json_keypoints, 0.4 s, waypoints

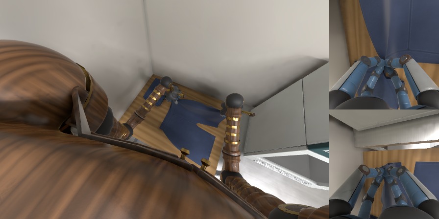R 605 -245 231, 32 -31 -89, -59 67 -45, 5, tips 0 -12 176, 6 -1 173, 3 12 175, -10 -2 174. L 592 179 138, 25 -21 -94, -72 -69 -4, 2, tips 0 11 173, 9 1 172, 2 -11 173, -11 3 172. Base. Camera 91 29 971, 39 20 -90, 46 -89 0
{"right": {"points": [566.1, -207.4, 338.5, 612.2, -253.2, 236.9, 597.8, -236.7, 225.9], "thumb": [0.0, -12.1, 175.5], "index": [6.4, -0.9, 173.1], "middle": [2.9, 12.0, 175.2], "ring": [-9.5, -2.5, 174.5]}, "left": {"points": [561.8, 204.4, 251.1, 583.9, 171.5, 137.3, 600.0, 186.9, 138.2], "thumb": [0.0, 11.3, 172.6], "index": [8.9, 0.8, 172.4], "middle": [1.6, -10.6, 173.2], "ring": [-11.5, 3.3, 172.3]}, "base": [0.0, 0.0, 0.000]}

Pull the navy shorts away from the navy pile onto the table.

{"right": {"points": [565.9, -207.5, 338.7, 610.8, -251.7, 236.0, 599.0, -238.3, 227.0], "thumb": [0.0, 8.7, 160.8], "index": [-20.9, 0.3, 150.8], "middle": [0.3, -18.9, 151.2], "ring": [20.7, -0.5, 151.2]}, "left": {"points": [561.8, 204.7, 251.4, 584.8, 172.7, 137.6, 599.2, 186.5, 138.4], "thumb": [0.0, -3.6, 162.4], "index": [-17.0, -0.1, 153.0], "middle": [-0.2, 16.3, 152.8], "ring": [14.6, 0.2, 153.1]}}
